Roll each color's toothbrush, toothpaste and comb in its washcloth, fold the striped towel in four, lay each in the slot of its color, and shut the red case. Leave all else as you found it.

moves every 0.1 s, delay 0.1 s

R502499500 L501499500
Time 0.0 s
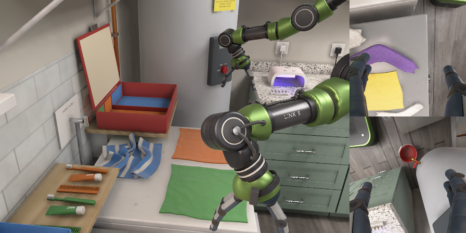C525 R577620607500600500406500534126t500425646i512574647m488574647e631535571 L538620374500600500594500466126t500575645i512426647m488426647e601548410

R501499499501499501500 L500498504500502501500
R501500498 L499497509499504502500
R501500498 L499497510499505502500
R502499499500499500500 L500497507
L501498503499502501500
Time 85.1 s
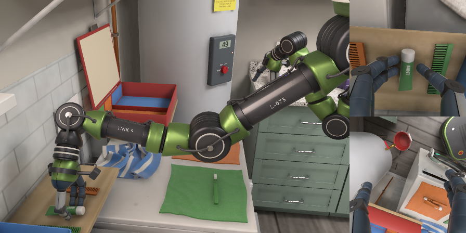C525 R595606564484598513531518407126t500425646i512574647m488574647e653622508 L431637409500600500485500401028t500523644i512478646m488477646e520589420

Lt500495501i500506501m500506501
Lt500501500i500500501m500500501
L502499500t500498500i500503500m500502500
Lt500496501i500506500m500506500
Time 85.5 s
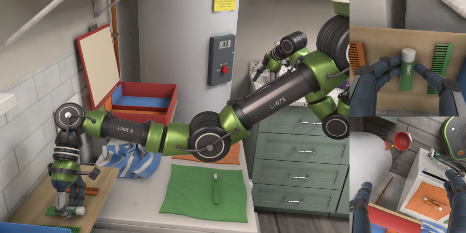C525 R595606564484598513531518407126t500425646i512574647m488574647e653622508 L431637409500600500485500401025t500521645i512480647m488480647e520589420

Lt500496501i500506500m500505500
Lt500501500i500501500m500501500
Lt500497498i500502499m500502499
Lt500493497i500504498m500504498
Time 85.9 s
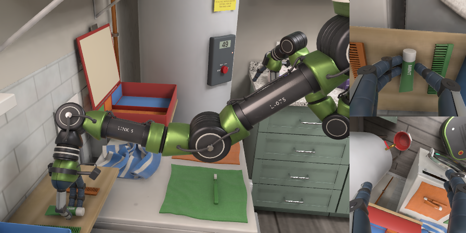C525 R595606564484598513531518407126t500425646i512574647m488574647e653622508 L431637409500600500485500401021t500520646i512483647m488482647e520589420

Lt500491497i500506498m500506498
hold
Li500507498m500507498
hold
hold
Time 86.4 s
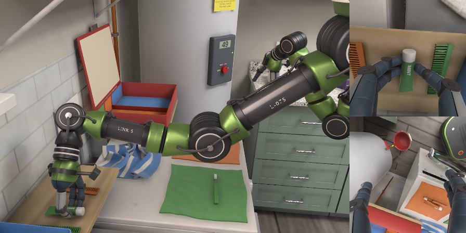C525 R595606564484598513531518407126t500425646i512574647m488574647e653622508 L431637409500600500485500401019t500519645i512483647m488482647e520589420

hold
hold
L502498500
hold
L502498501
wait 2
L502498500
L502497500
L502493499500500501500
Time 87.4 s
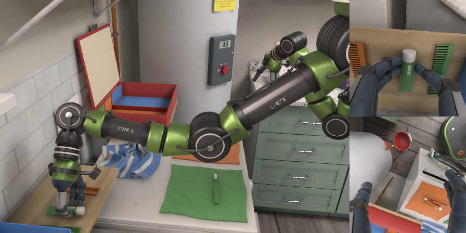C525 R595606564484598513531518407126t500425646i512574647m488574647e653622508 L432637409500600500485500401019t500519645i512483647m488482647e521589421

L503488499
L504484499500500502500
L505483500
L506484500
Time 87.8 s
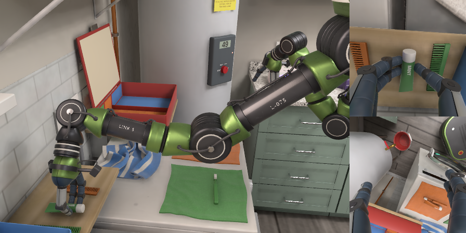C525 R595606564484598513531518407126t500425646i512574647m488574647e653622508 L432633409498600500485500401019t500519645i512483647m488482647e522590420

L507486500500500501500
L507488499
L508491499500500502500
L510494500500501502500
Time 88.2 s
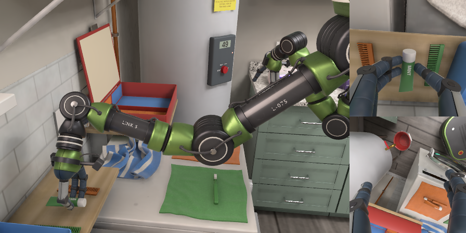C525 R595606564484598513531518407126t500425646i512574647m488574647e653622508 L434629408497600500485500401019t500519645i512483647m488482647e523592420

L513497502500503502500
L516497505499506501500
L520498507499509502500
L524498510499512502500
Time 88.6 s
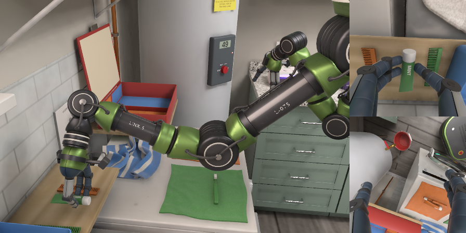C525 R595606564484598513531518407126t500425646i512574647m488574647e653622508 L438628409495600500481499402019t500519645i512483647m488482647e528597421

L528499511499514502500
L531498513498516502500
L534498515498518503500
L535498517498519503500
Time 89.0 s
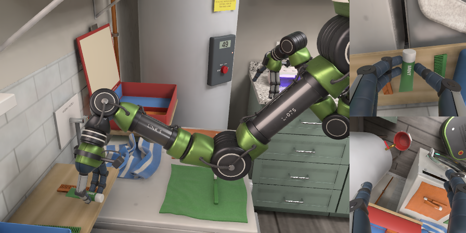C525 R595606564484598513531518407126t500425646i512574647m488574647e653622508 L447628413492600499464496407019t500519645i512483647m488482647e539607422

L537499517499520503500
L538499517499520502500
L538499517499520502500
L538499517499520502500
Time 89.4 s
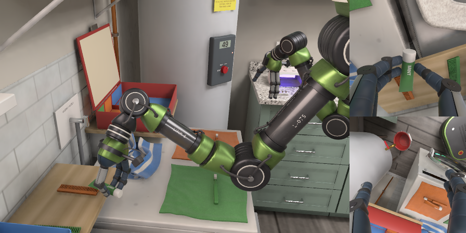C525 R595606564484598513531518407126t500425646i512574647m488574647e653622508 L460627419488599500443493418019t500519645i512483647m488482647e553615422

L537499517499520502500
L536500515500519501500
L534500514500518501500
L533500513500516500500
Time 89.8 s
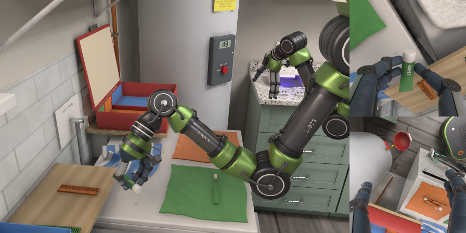C525 R595606564484598513531518407126t500425646i512574647m488574647e653622508 L472627425486599502425491434019t500519645i512483647m488482647e566620421

L534500512500516499500
L535501512500516498500
L536502513500516498500
L537504513499517498500
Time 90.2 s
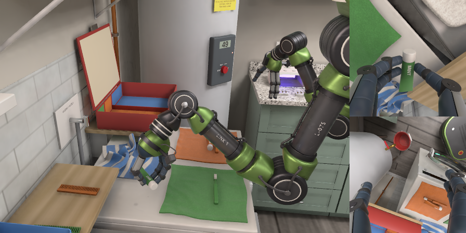C525 R595606564484598513531518407126t500425646i512574647m488574647e653622508 L484628430488599504414491450019t500519645i512483647m488482647e577623420

L538504513499517498500
L539505513499517497500
L539506513499517497500
L538507512498517496500
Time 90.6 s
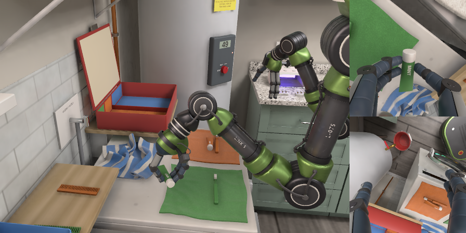C525 R595606564484598513531518407126t500425646i512574647m488574647e653622508 L497630434491599505405493469019t500519645i512483647m488482647e589624417

L537508512498516497500
L536508511498515497500
L535508511498515497500
L532508510498514497500
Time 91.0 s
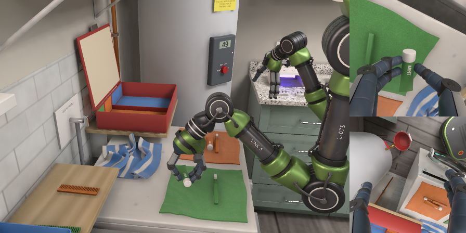C525 R595606564484598513531518407126t500425646i512574647m488574647e653622508 L510633439495600503401496488019t500519645i512483647m488482647e600624414

L529509510498513497500
L526509508498511498500
L522509507499509498500
L518508505499507499500
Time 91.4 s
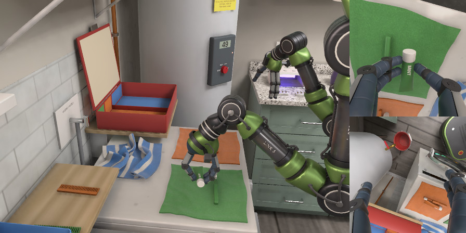C525 R595606564484598513531518407126t500425646i512574647m488574647e653622508 L520636442499600501400499503019t500519645i512483647m488482647e607623410

L514508504500506499500
L510508503
L507509502500503500500
L505510501500502500500
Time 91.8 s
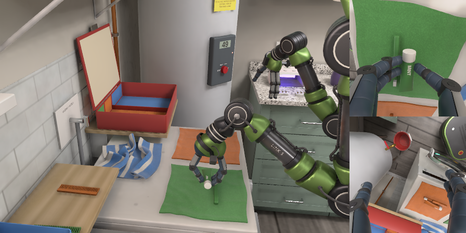C525 R595606564484598513531518407126t500425646i512574647m488574647e653622508 L525639443500600500401500510019t500519645i512483647m488482647e611622407

L505510500500502500500
L504510500
L504510500500502500500
L503511500
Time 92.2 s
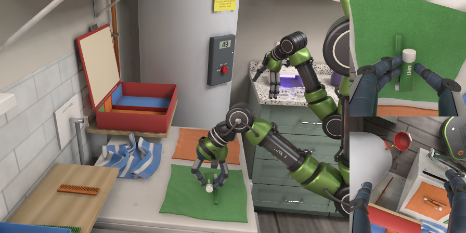C525 R595606564484598513531518407126t500425646i512574647m488574647e653622508 L526642444500600500401500512019t500519645i512483647m488482647e614621406

L502511500
L501507500
L501503500
hold
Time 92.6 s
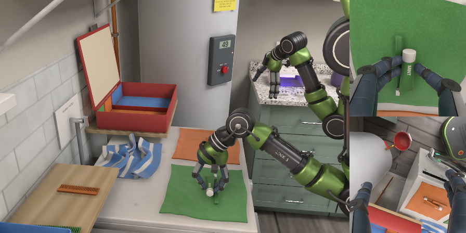C525 R595606564484598513531518407126t500425646i512574647m488574647e653622508 L526646444500600500401500513019t500519645i512483647m488482647e616621405

hold
hold
hold
L500500499
hold
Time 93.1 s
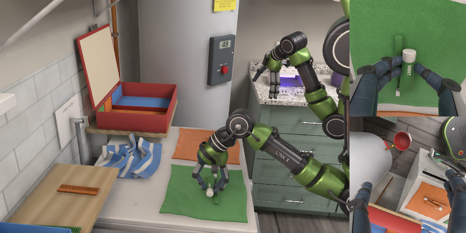C525 R595606564484598513531518407126t500425646i512574647m488574647e653622508 L526646444500600500401500513019t500519645i512483647m488482647e616621405

hold
L500500499
hold
hold
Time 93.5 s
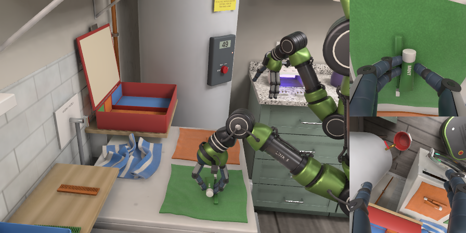C525 R595606564484598513531518407126t500425646i512574647m488574647e653622508 L526646444500600500401500513019t500519645i512483647m488482647e616621405

hold
hold
hold
hold
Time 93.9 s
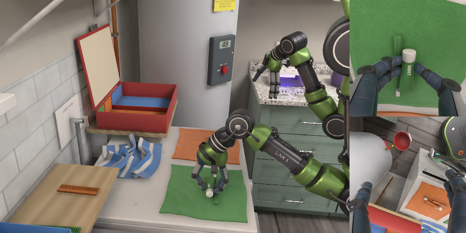C525 R595606564484598513531518407126t500425646i512574647m488574647e653622508 L526646444500600500401500513019t500519645i512483647m488482647e616621405

hold
hold
hold
hold
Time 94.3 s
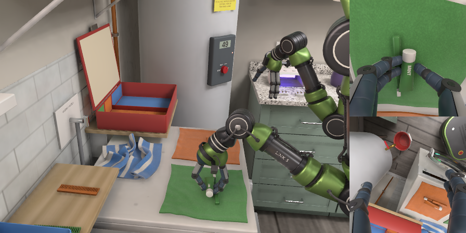C525 R595606564484598513531518407126t500425646i512574647m488574647e653622508 L526646444500600500401500513019t500519645i512483647m488482647e616621405

hold
L500500500t500496499i500504499m500503499
L499500500t500499500i500501500m500501500
Lt500502500i500498500m500498500
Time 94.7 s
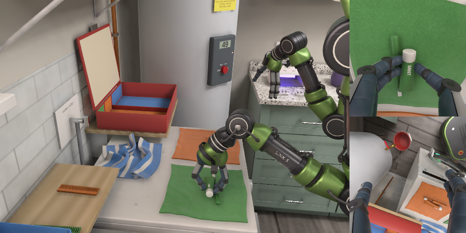C525 R595606564484598513531518407126t500425646i512574647m488574647e653622508 L526646444500600500401500513020t500519645i512483647m488482647e615621405

Lt500503500i500497500m500497500
Lt500504500i500496500m500496500
Lt500503500i500496500m500496500
Lt500501500i500496500m500496500
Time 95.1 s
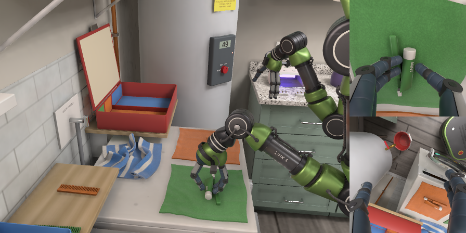C525 R595606564484598513531518407126t500425646i512574647m488574647e653622508 L526646444500600500401500513026t500523645i512481647m488479647e615621405

Li500496500
hold
hold
hold
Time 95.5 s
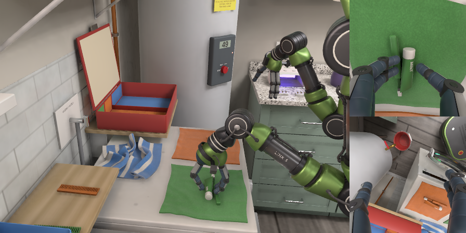C525 R595606564484598513531518407126t500425646i512574647m488574647e653622508 L526646444500600500401500513030t500524645i512478646m488477646e615621405

hold
hold
hold
Lm500500501
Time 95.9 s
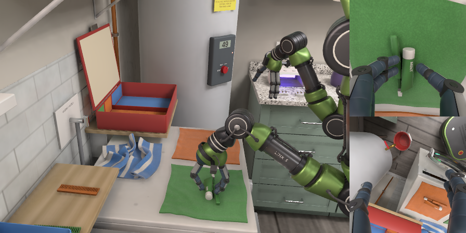C525 R595606564484598513531518407126t500425646i512574647m488574647e653622508 L526646444500600500401500513030t500524645i512477646m488476646e615621405

Lm500501500
Li500500501
hold
Li500501500
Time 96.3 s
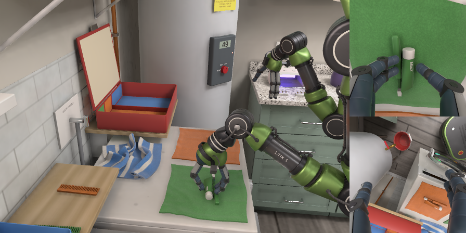C525 R595606564484598513531518407126t500425646i512574647m488574647e653622508 L526646444500600500401500513030t500524645i512477647m488477647e615621405

hold
hold
hold
L500494499
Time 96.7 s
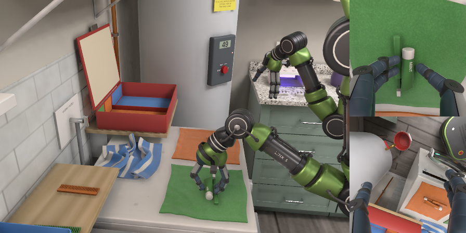C525 R595606564484598513531518407126t500425646i512574647m488574647e653622508 L526646444500600500401500513029t500524645i512478647m488477646e615621405

L500489499
L500485499i500498500m500499500
L500485499500499500500
L499485499500498500500t500501500
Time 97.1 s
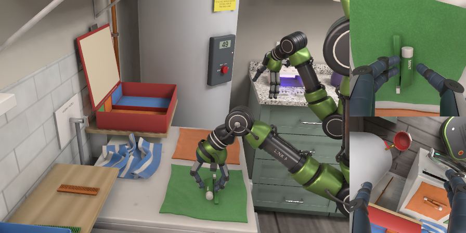C525 R595606564484598513531518407126t500425646i512574647m488574647e653622508 L525643444500600500401500513030t500524645i512477647m488477646e613622406

L498486498
L498487498500498500500
L497489497500498500500
L495490496500497500500
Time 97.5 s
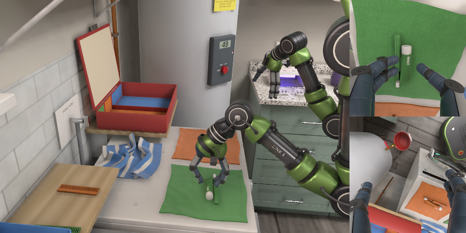C525 R595606564484598513531518407126t500425646i512574647m488574647e653622508 L525638443500600500401500511031t500524645i512476647m488476647e611622408

L491491495500496500500i500501500
L486491492500495500500t500496499i500503499m500503499
L481491489500494500500t500498500i500503500m500503500
L474491486500492500500t500498500i500502500m500502500
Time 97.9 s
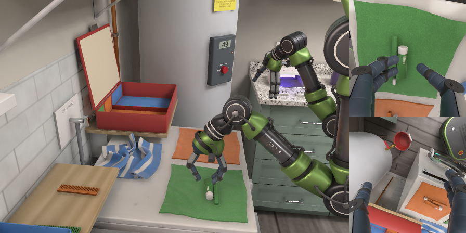C525 R595606564484598513531518407126t500425646i512574647m488574647e653622508 L521635442500600500400500506028t500523645i512478646m488477646e606623411

L470492484500491500500t500498500i500502500m500502500
L465492482500490501500
L463492481500490501500t500495499i500504499m500504499
L460492479500489500500t500500501i500501500m500500501
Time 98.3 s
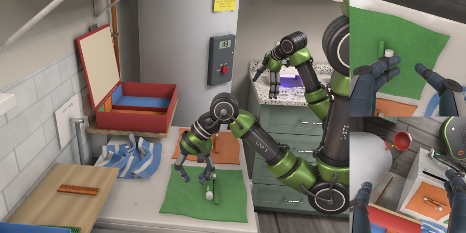C525 R595606564484598513531518407126t500425646i512574647m488574647e653622508 L510632436500600500400500495024t500521645i512480646m488480646e595624416

L458493478500489500500t500497500i500502500m500502500
L456494477500489500500t500499501i500502501m500502501
L456494477499490501500t500498500i500501500m500502500
L457495477499491501500t500495498i500504499m500504499
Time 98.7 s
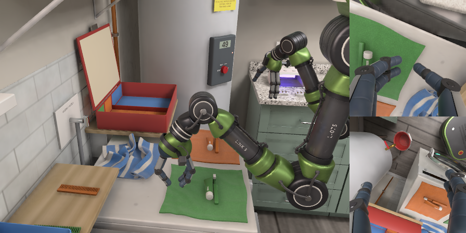C525 R595606564484598513531518407126t500425646i512574647m488574647e653622508 L495630429500600501402501482019t500518645i512482647m488482647e580623418

L458495478499492501500t500499500i500501500m500501500
L460496479500493501500t500497499i500502499m500503499
L462497480500494501500t500499501i500502500m500502500
L464498481500495501500t500499500i500501500m500501500
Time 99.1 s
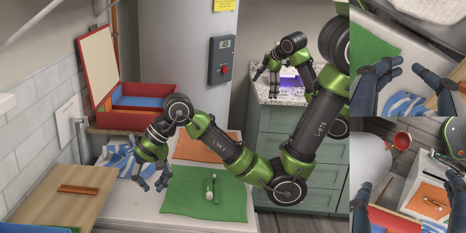C525 R595606564484598513531518407126t500425646i512574647m488574647e653622508 L480629421500600500404500473014t500515645i512484646m488484646e567620418

L464498481t500497499i500503500m500503500
L463498480500497500500t500501500i500499500m500499500
L462499479500497500500t500498500i500501500m500502500
L461499478500497501500t500500501i500502501
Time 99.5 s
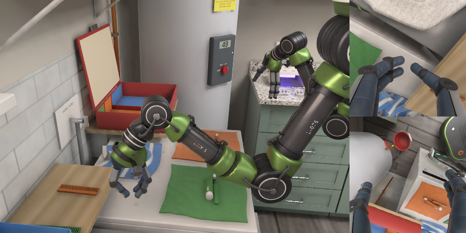C525 R595606564484598513531518407126t500425646i512574647m488574647e653622508 L466629414500600501405501468011t500514644i512486646m488486646e556616417

L461499478500498501500t500499500i500501500m500501500
L460498477500498501500t500499501i500502501m500502501
L461498478499498501500t500498500i500501500m500501500
L462498478499498501500t500495498i500504499m500504499
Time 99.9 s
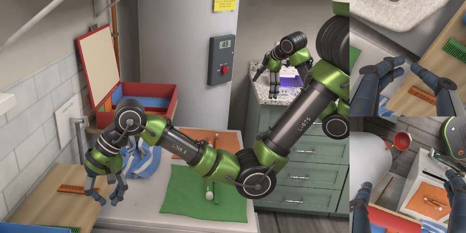C525 R595606564484598513531518407126t500425646i512574647m488574647e653622508 L452629406501600501406501466009t500513645i512487647m488487647e544610414

L464498480500498501500t500499499i500502499m500502499
L466498481500498501500t500497499i500503499m500503499
L469498482t500501501i500500501m500499500
L473499485500499501500t500498499i500502499m500502499
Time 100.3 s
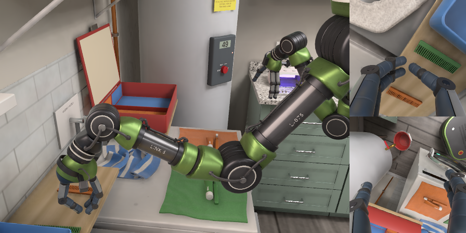C525 R595606564484598513531518407126t500425646i512574647m488574647e653622508 L439629399501600501407501463003t500510644i512490646m488490646e534603411

L477498487500499501500t500496499i500503499m500503499
L482499491t500502501i500499500m500499501
L486498493i500498501
L490499496
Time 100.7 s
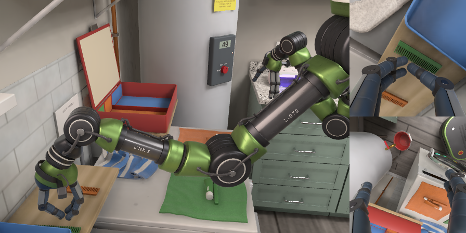C525 R595606564484598513531518407126t500425646i512574647m488574647e653622508 L430629395500600501407500462001t500509644i512491646m488491646e528598409

L494501498
L496503499
L497506499
L497507499
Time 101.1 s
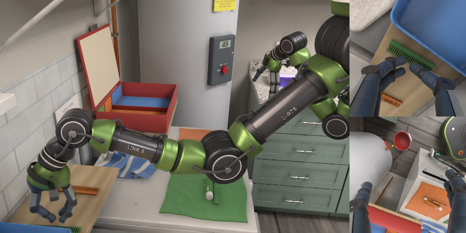C525 R595606564484598513531518407126t500425646i512574647m488574647e653622508 L427630394500600501407500462005t500511645i512489646m488489646e527596409

L498509499
L499509500
L500509500
L501507500
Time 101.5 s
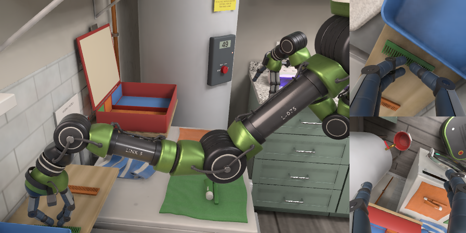C525 R595606564484598513531518407126t500425646i512574647m488574647e653622508 L426633394500600501407500462005t500512645i512489646m488489646e527596409

L501503500
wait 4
L502498500
hold
L502498501
hold
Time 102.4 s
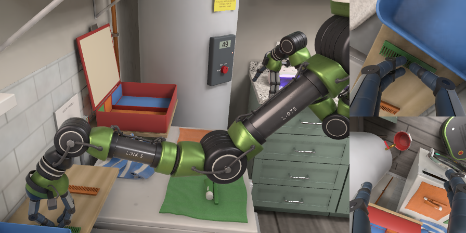C525 R595606564484598513531518407126t500425646i512574647m488574647e653622508 L426635394500600501407500462005t500512645i512489646m488489646e527596409

hold
hold
L502500500
hold
L501501500
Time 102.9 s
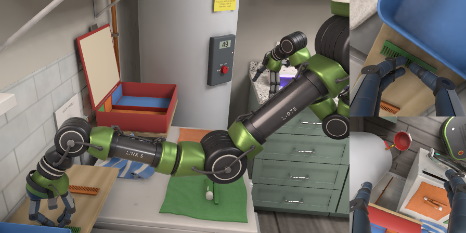C525 R595606564484598513531518407126t500425646i512574647m488574647e653622508 L426635394500600501407500462005t500512645i512489646m488489646e527596409

L501501500
L501502500
L502502500
L502502500
